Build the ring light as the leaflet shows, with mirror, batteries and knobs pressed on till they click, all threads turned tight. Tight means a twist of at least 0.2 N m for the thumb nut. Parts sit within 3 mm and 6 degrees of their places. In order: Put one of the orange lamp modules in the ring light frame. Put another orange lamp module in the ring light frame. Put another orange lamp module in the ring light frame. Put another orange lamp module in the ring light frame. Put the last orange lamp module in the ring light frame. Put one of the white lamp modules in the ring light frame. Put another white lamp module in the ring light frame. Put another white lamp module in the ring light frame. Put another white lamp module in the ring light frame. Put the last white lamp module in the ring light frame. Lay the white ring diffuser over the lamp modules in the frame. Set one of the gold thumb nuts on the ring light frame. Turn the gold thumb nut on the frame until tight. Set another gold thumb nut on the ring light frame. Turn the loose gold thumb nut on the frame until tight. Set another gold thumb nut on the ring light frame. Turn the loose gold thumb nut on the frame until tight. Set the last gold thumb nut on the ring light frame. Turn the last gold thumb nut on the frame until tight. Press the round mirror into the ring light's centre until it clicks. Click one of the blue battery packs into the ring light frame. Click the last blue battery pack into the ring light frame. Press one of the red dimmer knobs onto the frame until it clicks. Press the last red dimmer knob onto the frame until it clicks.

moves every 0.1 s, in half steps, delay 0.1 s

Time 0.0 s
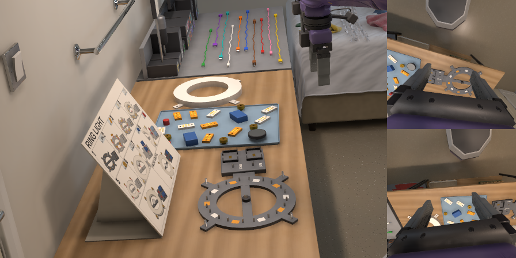C525 R569657729500600500501500400094e625615790 L560652632500600500501500400094e605591561

hold
B500500503
B500500511
B500500524
R499500498 B500500537
L501500496 B500500548
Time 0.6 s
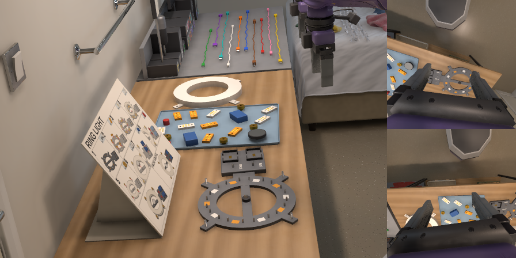C525 R567657725500600500506500400094e621615789 L561652628500600500505500400094e608591560

R499500496 B500500557
B500500565
B500500571
B500500577
R501498497 B500500580
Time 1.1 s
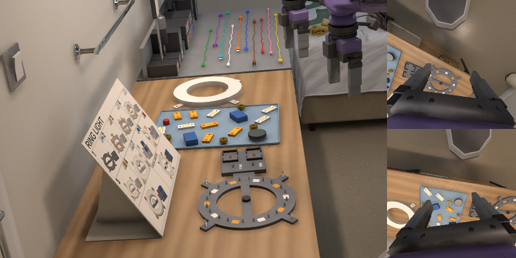C525 R554658699500600500530500405094e589615774 L573652603500600500530500405094e637591549

L501500497 B500500582
B500500582
R500500500 B500500580
B500500576
B500500570
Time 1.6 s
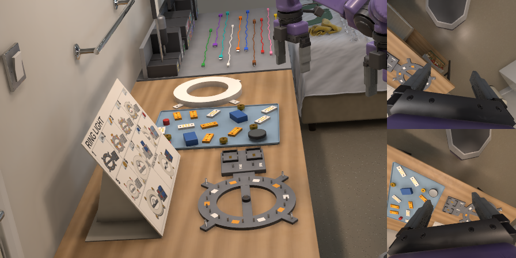C525 R548657669500600500554500416094e564615754 L592652582500600500554500416094e665591546

B500500563
L499500503 B500500553
R501500502 B500500543
B500500532
R499500504 B500500521
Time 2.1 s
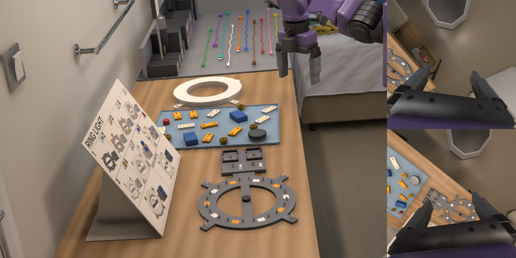C525 R549657645500600500571501429094e546615728 L610652570500600500570500429094e692591550

hold
L499498503 B507500501
B518500499
B532500500
B544500500
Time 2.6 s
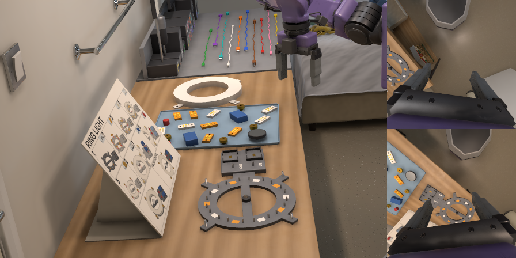C525 R547657642499600500572500430094e543615725 L609651567500600499571500430094e691591549

B554500500
B561500501
B565500501
B566500501
B564500500
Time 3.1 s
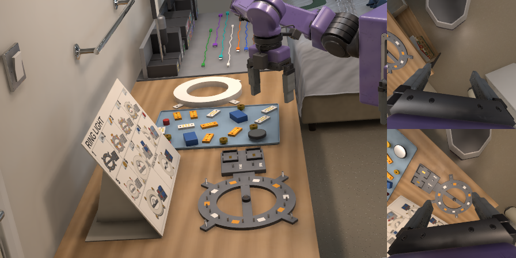C525 R525657620500600500572500430094e523615705 L587651545500600500572500430094e672591529

B559500501
L501500502 B551500501
B541500500
B529500500
B515500500
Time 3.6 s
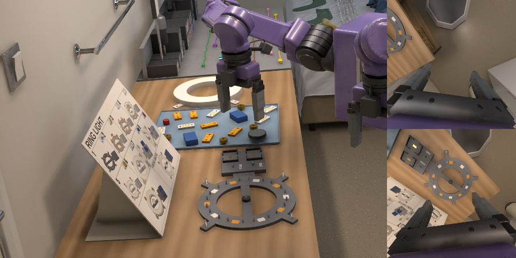C525 R506658600500600500572500430094e503615684 L568652525500600500572500430094e652591509

B504500496
B500500485
B499500470
R497500503 B500500456
B500500443
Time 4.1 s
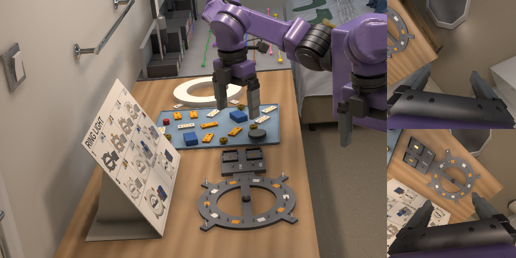C525 R505657605499600500568501427094e503615686 L562651527500600500568500426094e645591505

L496500501 B500500434
R501500504 B500500427
B500500424
B500500423
B500500426
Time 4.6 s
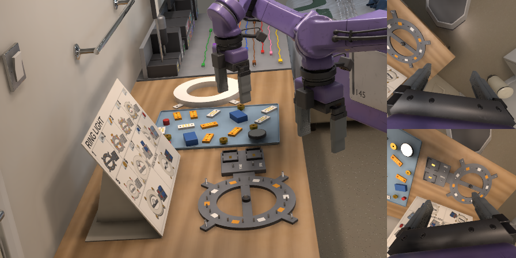C525 R505657633500600500548500412094e522616711 L541652543500600500547500412094e617591501

B500500432
B500500441
B500500452
B500500465
R499500496 L501500497 B500500480
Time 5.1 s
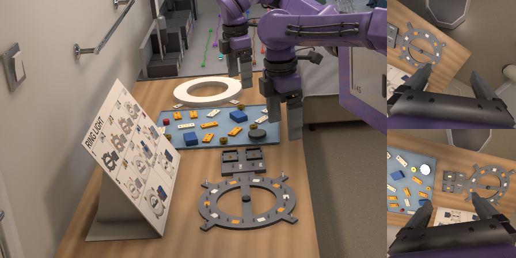C525 R511657657500600500528500404094e547616730 L527652561500600500527500404094e590591505

hold
L503500495
R501498496
hold
hold
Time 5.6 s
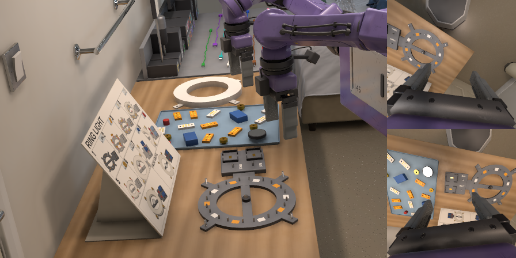C525 R512657659500600500526500403094e550615733 L526652563500600500525500403094e587591505

hold
L500500479500492500500
L499500456500482500500
L498500427500470500500
L496500411500462500500
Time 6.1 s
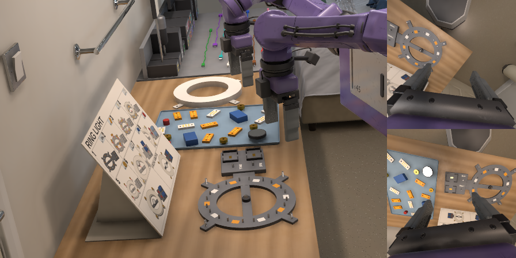C525 R512657659500600500526500403094e550615732 L526652559500600500531500405094e588591504

L495500401500458500500
L494500397500456500500
L494500397500456500500
L495500394498456501500
L495500394497456499500
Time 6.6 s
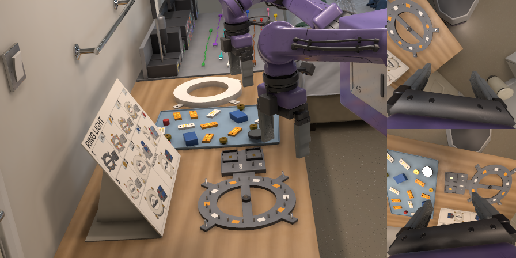C525 R512657659500600500526500403094e550615732 L525652537500600501559501419094e597596496

L495500394497456499500
L496500396499456498500
L495500399500458500500
L495500413498462501500
L496500430498470501500
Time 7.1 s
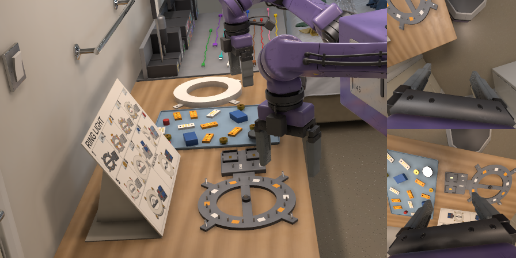C525 R512657659500600500526500403094e550615732 L524652515500600501581500442094e604600492

L499500458
hold
L498498494
hold
hold
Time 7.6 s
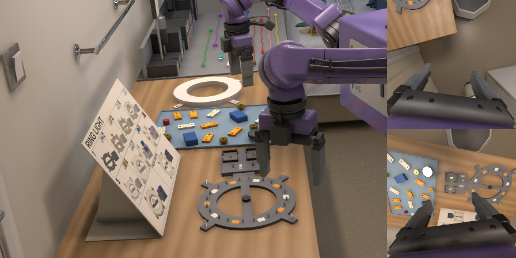C525 R512657659500600500526500403094e550615732 L523652508500600500587500450094e605602491

R492512515500500500460
R486526534500500500460 L501500502500498500500
R475546559500500500467 L501500502
R468560577
R461570588
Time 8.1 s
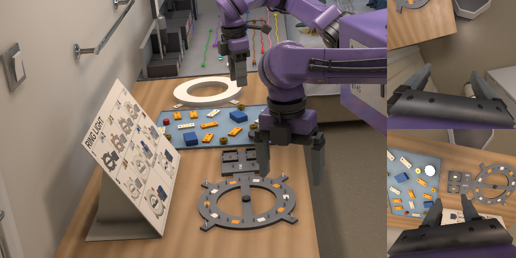C525 R508664667500600500526500403040e553623736 L523652508500600500587500451094e605601491

R459574593
R459576595
R458576598
R458576598
R458578598500502500500
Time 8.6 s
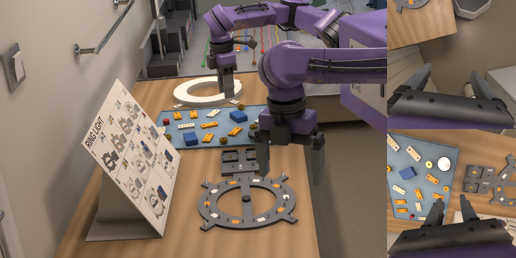C525 R500678685500600500526500403040e560637741 L523652508500600500587500451094e605601491

R458576598
R458578598
R458576598
R457576596
R459574593
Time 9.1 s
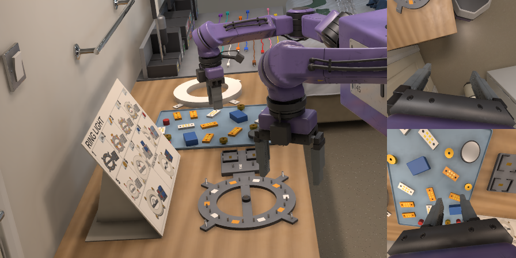C525 R491694705501600499525499403040e566646742 L523652508500600500587500451094e605601491

R461570588
R467560574
R475548554
R485534532
R494522513
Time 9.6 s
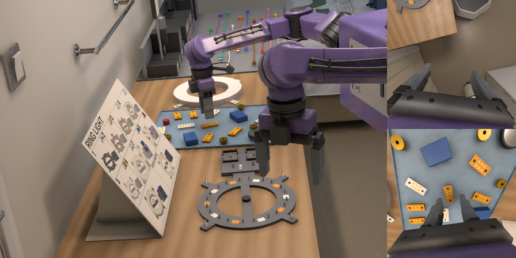C525 R484708721501600499525499403040e565646742 L523652508500600500587500451094e605601491

R497512503
R498506501
hold
R500502500
hold
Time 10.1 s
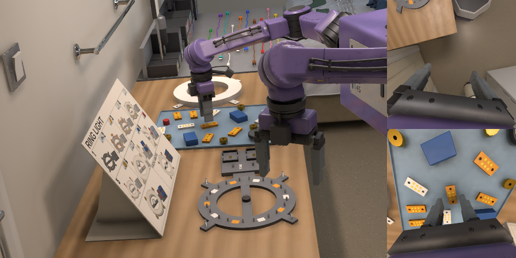C525 R484710722500600500525500403040e565645742 L523652508500600500587500451094e605601491

hold
hold
R504512499
R506526498
R508538499
R504538501
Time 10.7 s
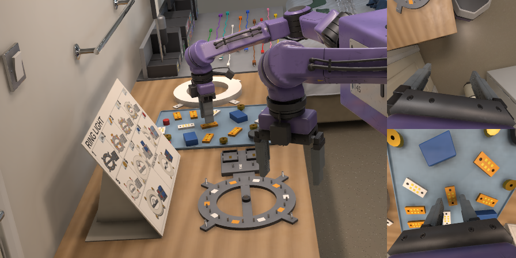C525 R484712722500600500525500403040e565646742 L523652508500600500587500451094e605601491

R503526501
R500512500
hold
R500500500500500500477
hold
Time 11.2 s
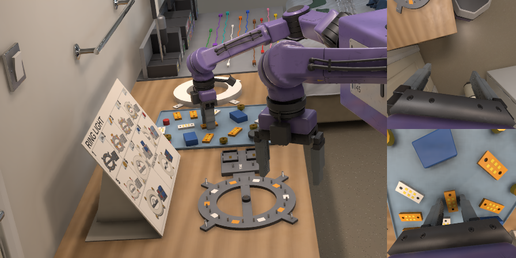C525 R485717722500600500525500403040e564645742 L523652508500600500587500451094e605601491

R500500500
hold
R500496500500500500493
R501476497500500500504
R501456489
R507448456
